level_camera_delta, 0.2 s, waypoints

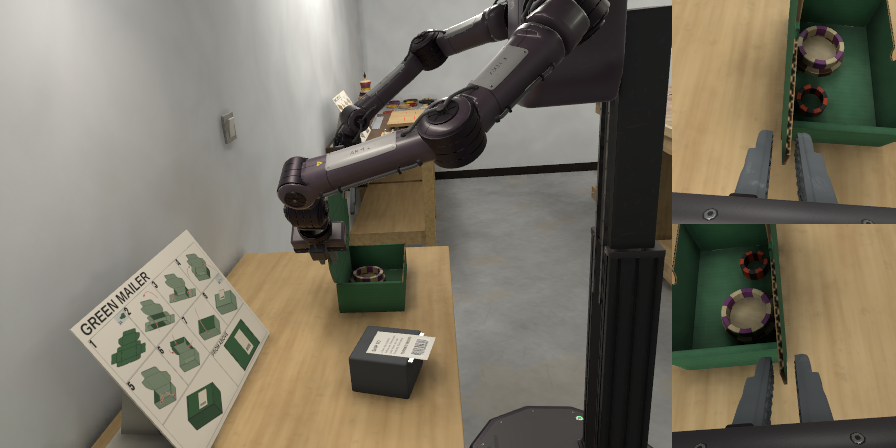R -19 475 1468, -9 77 -63, -99 1 15, 16. L -68 475 1137, 10 77 63, 99 0 -15, 17. Base. Camera 639, -4 33 94, 99 11 0

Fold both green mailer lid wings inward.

R501500498500500501491 L500500500500500501490 B500500500
